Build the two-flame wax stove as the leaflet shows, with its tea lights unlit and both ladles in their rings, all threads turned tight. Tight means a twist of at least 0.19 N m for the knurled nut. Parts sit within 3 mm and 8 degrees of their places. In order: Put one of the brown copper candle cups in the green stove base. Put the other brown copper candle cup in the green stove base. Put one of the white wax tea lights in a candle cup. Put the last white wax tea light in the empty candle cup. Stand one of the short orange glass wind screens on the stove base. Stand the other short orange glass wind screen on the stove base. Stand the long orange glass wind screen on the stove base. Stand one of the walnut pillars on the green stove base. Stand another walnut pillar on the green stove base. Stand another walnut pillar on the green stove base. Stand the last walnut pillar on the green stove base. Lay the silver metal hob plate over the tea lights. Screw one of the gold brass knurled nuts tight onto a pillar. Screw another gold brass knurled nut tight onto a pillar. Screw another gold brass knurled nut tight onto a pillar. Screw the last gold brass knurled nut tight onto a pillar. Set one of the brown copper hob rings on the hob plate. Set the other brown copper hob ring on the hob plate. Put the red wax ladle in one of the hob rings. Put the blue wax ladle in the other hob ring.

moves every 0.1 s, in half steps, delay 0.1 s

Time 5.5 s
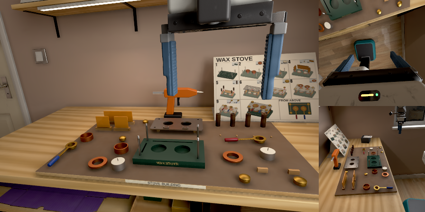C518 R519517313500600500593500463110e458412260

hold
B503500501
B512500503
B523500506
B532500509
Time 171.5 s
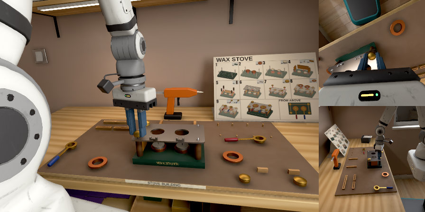C518 R483557370500600500414500550024e470420322

R500502500500594500500
R500502500500614500500
R500502500500618500500
R498502500500618500500
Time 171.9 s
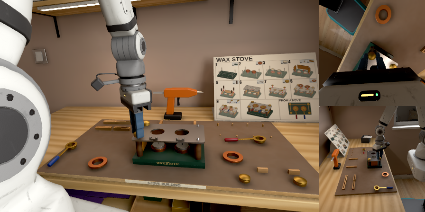C518 R483557370500600500475500597024e470420322

R498502500500618500500
R498502500500620500500
R498502500500620500500
R498502500500618500500
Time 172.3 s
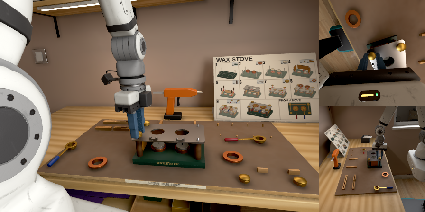C518 R483557370500600500550500586024e470420322

R498502500500618500500
R498502500500620500500
R500502500500620500500
R500502500500618498500
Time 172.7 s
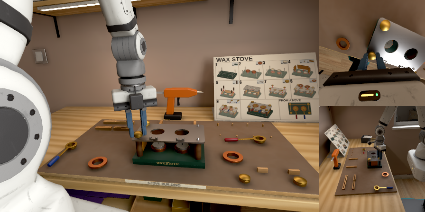C518 R483557370500600499600500505024e470420322

R500502500500618498500
R500502500500620500500
R500502500500620500500
R500502500500618500500
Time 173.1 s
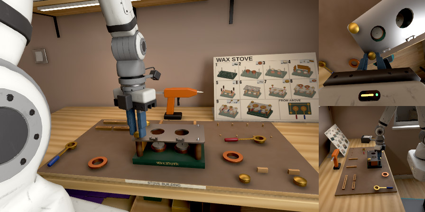C518 R483558370500600499574500433024e470420322

R500502500500618498500
R500502500500620498500
R500502500500618500500
R500502500500618500500
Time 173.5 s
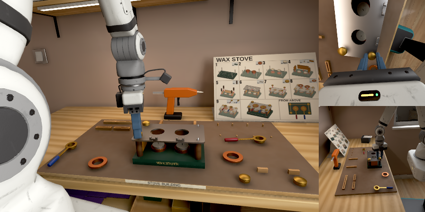C518 R483558370500600499496499400024e470420322

R500502500500620500500
R500502500500620500500
R500502500500618498500
R500502500500618498500
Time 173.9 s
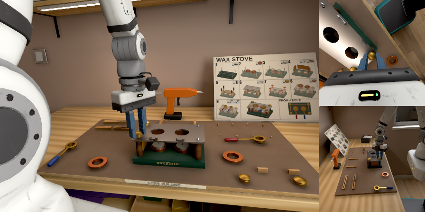C518 R483558370500600499414499449024e470420322

R500502500500610500500
R500502500502570500500
R500502500500526500500
R500502500500506500500
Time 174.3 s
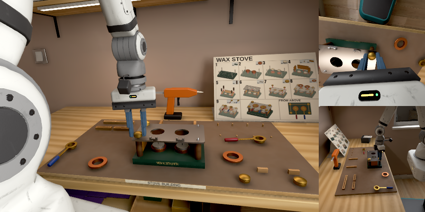C518 R483558370499600500400499499024e470420322

hold
hold
R500502500500500500510
R500502500500500500507
hold
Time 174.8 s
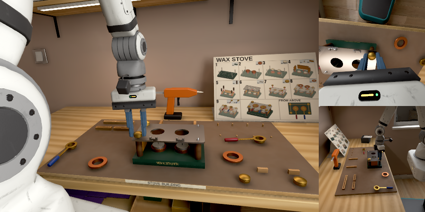C518 R483558370499600500400499500030e471420322

hold
R500500500500492500500
R500502500500450500500
R500502500500406500500
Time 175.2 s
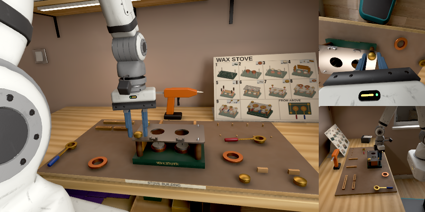C518 R483558370499600499401499484031e471420323

R500500500500388500500
R500500498500384500500
R500500500500382500500
R500500500500382500500
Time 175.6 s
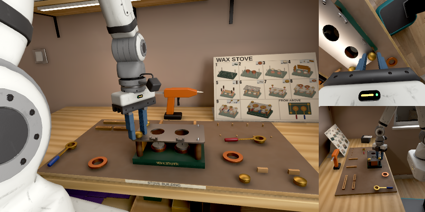C518 R483558370500600499439499421031e471420323

R500500500500382500500
R500500500500382500500
R500500500500384500500
R500500500500384500500
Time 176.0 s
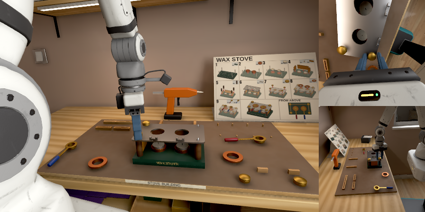C518 R483558370500600500523500403031e470420323

R500498500500382500500
R500498500498382500500
R500500498498382500500
R500500500500382502500
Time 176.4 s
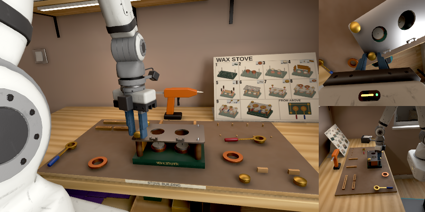C518 R483558370500600499590500456031e470420323

R500500500500384502500
R500500500500384500500
R500500500500382500500
R500500500500382500500
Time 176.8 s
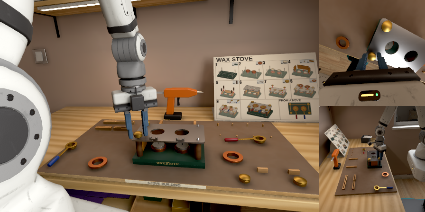C518 R483558370500600500591501542031e471420323

R500500500500384500500
R500500500500382500500
R500500500500382500500
R500500498500384500500
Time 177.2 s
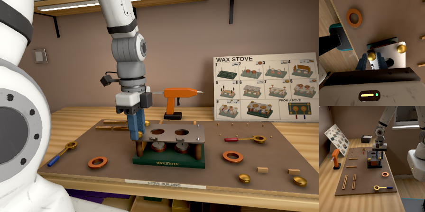C518 R483558370500600499525501597031e471420323

R500500498500384500500
R500498500500382500500
R500498500500382500500
R500500500500390500469
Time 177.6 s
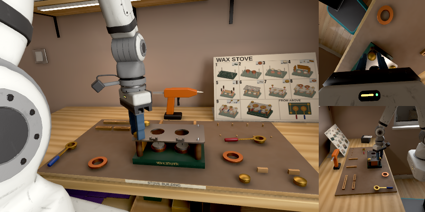C518 R483558370500600499433500574031e470420323

R500500500500432500500
R500500500500476500500
hold
hold
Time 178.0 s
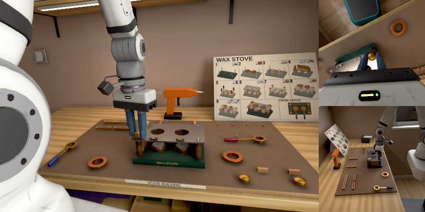C518 R483558370500600500413500550024e470420323

hold
R500500500500508500500
R500500500500550500500
R500500500500594500500
R500500500500614500500
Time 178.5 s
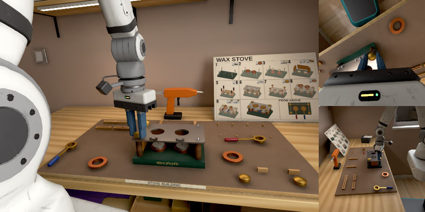C518 R483558370500600499429500570024e470420323

R500500500500618500500
R500500500500618500500
R500500500500618500500
R500500500500620500500
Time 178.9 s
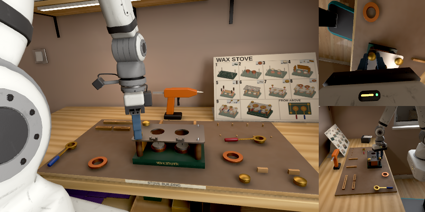C518 R483558370500600499498501600024e471420323

R500500500500620498500
R500500500500618498500
R500500500500618500500
R500500500502618500500
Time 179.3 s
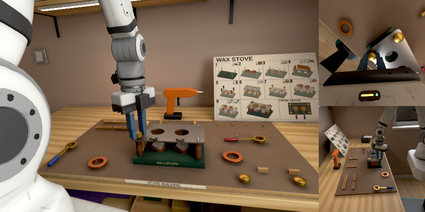C518 R483558370500600499584501555024e471420323

R500500500500618498500
R500500500500620500500
R500500500500620500500
R500500500500618498500
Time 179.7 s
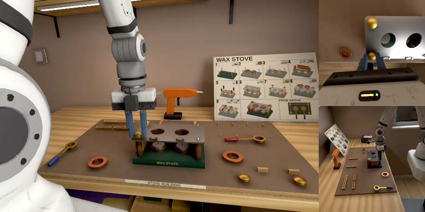C518 R483558370500600499595500469024e471420323

R500500500500618498500
R500500500500618500500
R500500500500618500500
R500500500500618498500
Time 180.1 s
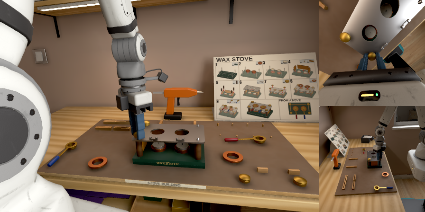C518 R483558370500600499546500411024e471420323

R500500500500618498500
R500500500500620500500
R500500500500620500500
R500500500500618500500
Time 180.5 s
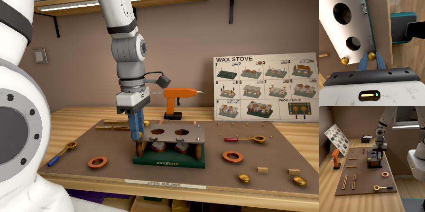C518 R483558370500600499459499409024e471420323

R500500500500618500500
R500500500500618498500
R500500500500610498510
R500500500500570500507
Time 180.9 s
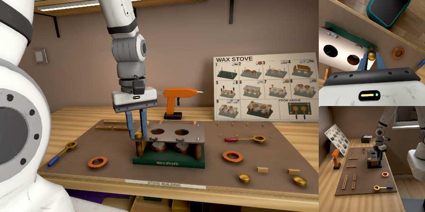C518 R483558370500600499403499475024e471421323

hold
hold
R500500500500500498500
hold
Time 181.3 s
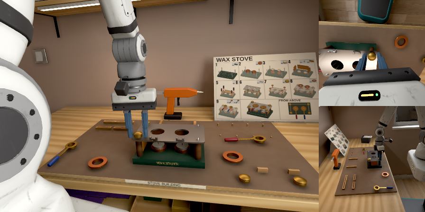C518 R483559370499600499400499505031e471421323

hold
hold
R500500500500450500500
R500500500500402502500
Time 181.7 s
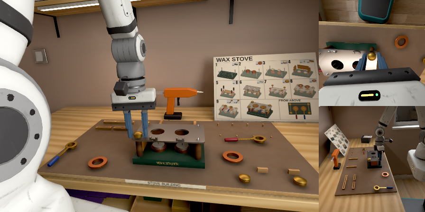C518 R483559370500600499400500506031e471421323

R500498500500384502500
R500498500500382500500
R500500500500382500500
R500500500500384500500
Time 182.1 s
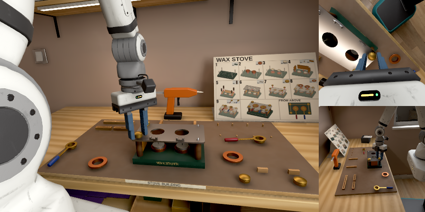C518 R483558370500600499427500432031e470420323

R500500500500384500500
R500500498500382502500
R500500498500382502500
R500500500500382500500
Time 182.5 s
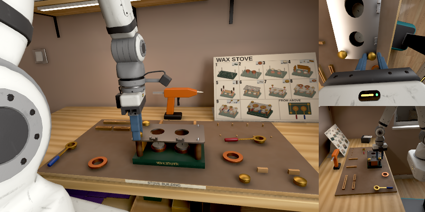C518 R483559370500600500517500402031e471420323

R500500500500382500500
R500500500500384500500
R500500500500384500500
R500498500500382500500
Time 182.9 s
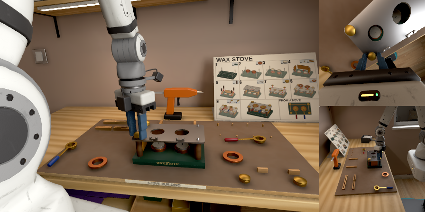C518 R483559370500600500581500442031e471420323

R500498500500382500500
R500500500500382500500
R500500500500384500500
R500500500500384500500
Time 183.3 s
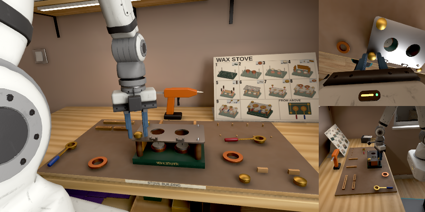C518 R483559370500600500593500537031e471420323

R500500500500382500500
R500500500500382500500
R500500500500382500500
R500500500500382500500
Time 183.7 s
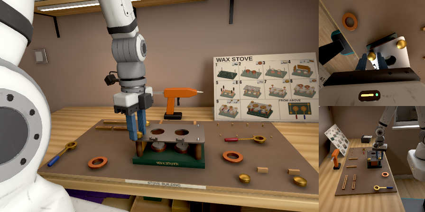C518 R483559370500600500530500595031e471420323

R500500500500384500500
R500498500500384500500
R500498500500382500500
R500500500500390500469
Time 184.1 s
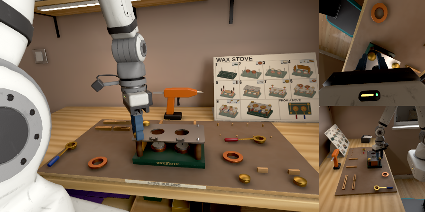C518 R483559370500600499455500589031e471421323

R500500500500432500500
R500500500500476500500
hold
R500500500500508500500
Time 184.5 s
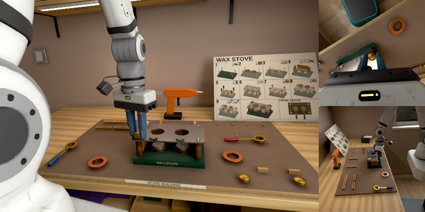C518 R483559370500600499416500554024e471421323

R500500500500550500500
R500500500500594500500
R500500500500614500500
R500500500500616500500
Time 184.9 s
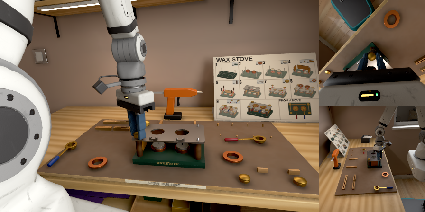C518 R483559370500600499450500587024e471421323

R500500500500618500500
R500500500500618498500
R500500500500618498500
R500500500500616500500
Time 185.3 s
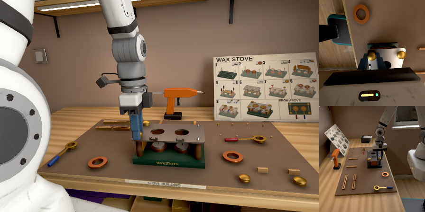C518 R483559370500600499536501593024e471421323

R500500500500616500500
R500500500500618500500
R500500500500618500500
R500500500500618498500
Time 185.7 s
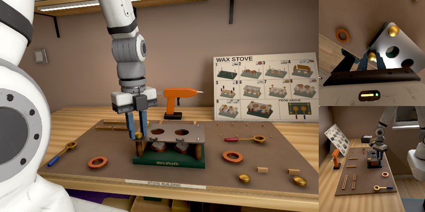C518 R483559370499600499591501542024e471421323

R500500500500618498500
R500500500500618498500
R500500500500618500500
R500500500500616498500
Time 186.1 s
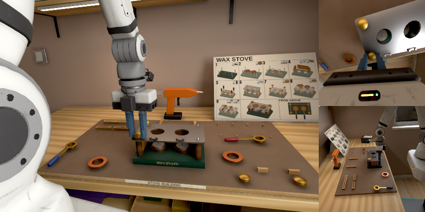C518 R483559370500600499584500446024e471421323

R500500500500616498500
R500500500500618500500
R500500500500618500500
R500500500500618500500
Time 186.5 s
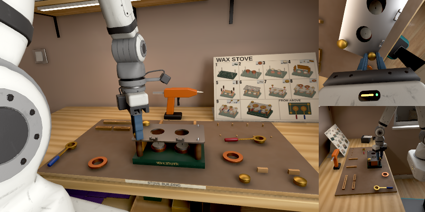C518 R483559370500600499523499403024e471421323

R500500500500618498500
R500500500500618498500
R500500500500616500500
R500500500502616500500
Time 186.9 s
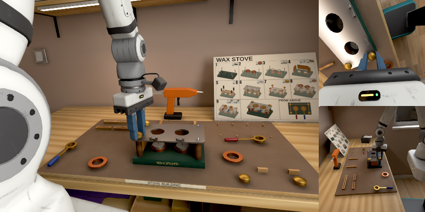C518 R483559370500600499439499421024e471421323

R500500500502618500500
R500500500500610498510
R500500500500568498507
R500500500500524500500
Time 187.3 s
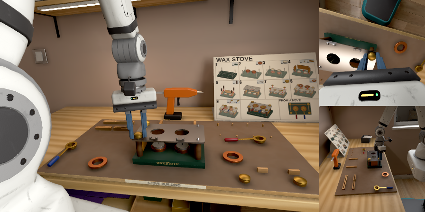C518 R483559370500600499400500501025e471421323

R500500500500504500500
hold
hold
R500498498500450500500
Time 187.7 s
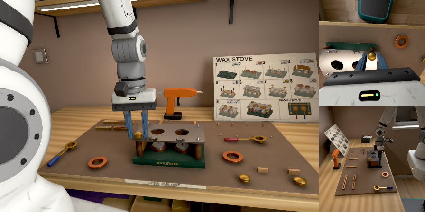C518 R483559370500600499400500505031e471421323

R500498498500400500500
R500500500500382500500
R500500500500382500500
R500500500500382500500
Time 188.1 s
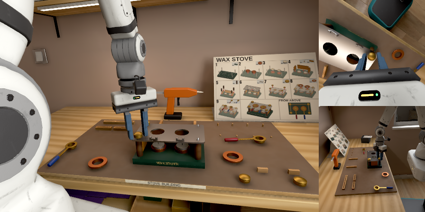C518 R483559370500600500420500440031e470421323

R500500500500382502500
R500500500500380502500
R500500500500380500500
R500500500500382500500
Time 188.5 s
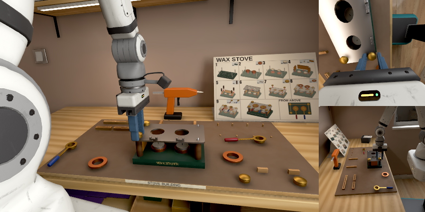C518 R483559370499600500486500401031e471421323

R500500500500382500500
R500500500500382500500
R500498500500380500500
R500498500500380500500
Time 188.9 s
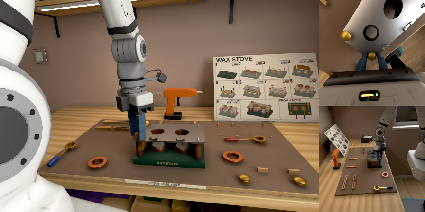C518 R483559370500600500576500435031e471421323

R500500500500382500500
R500500500500382500500
R500500500500382500500
R500500500500380500500
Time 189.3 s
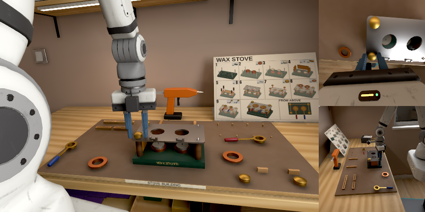C518 R483559370499600500598501519031e471421323

R500500500500380500500
R500500500500382500500
R500500498500382500500
R500500498500382500500
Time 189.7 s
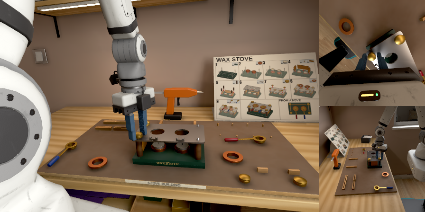C518 R483559370499600500556501583031e471421323

R500498500500382500500
R500498500500380500500
R500500500500380500500
R500500500500382500500
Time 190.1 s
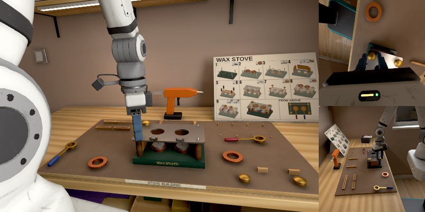C518 R483559370500600499470501595031e471421323

R500500500500390500469
R500500500500430500500
hold
hold
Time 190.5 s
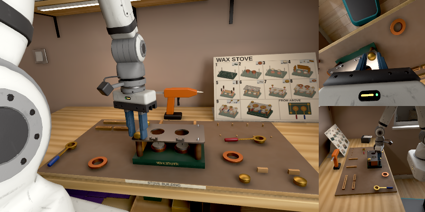C518 R483559370500600499413500549025e471421323

hold
hold
R500500500500508500500
R500500500500550500500
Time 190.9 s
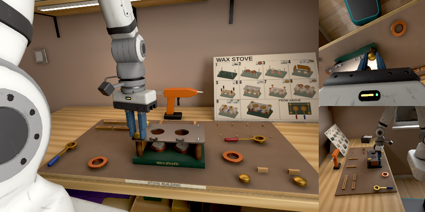C518 R483559370500600499414500551024e471421323

R500500500502594500500
R500500500502614500500
R500500500500618500500
R500500500500620500500
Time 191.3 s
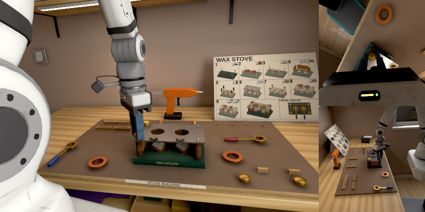C518 R483559370500600499475500597024e471421323

R500500500500620500500
R500500500500618500500
R500500500500618500500
R500500500500618500500
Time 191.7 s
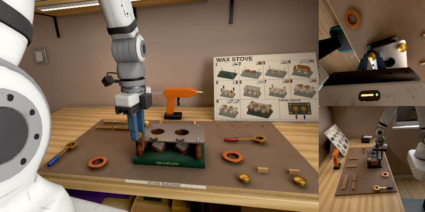C518 R483559370500600499560501580024e471421323

R500500500500620500500
R500500500500620498500
R500500500500618498500
R500500500500618500500
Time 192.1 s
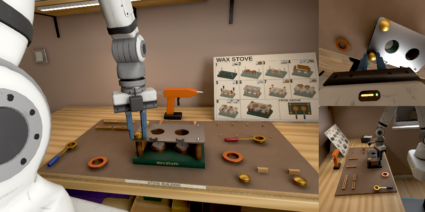C518 R483559370500600499600500503024e471421323

R500500500500620500500
R500500500500620498500
R500500500500618498500
R500500500500618500500
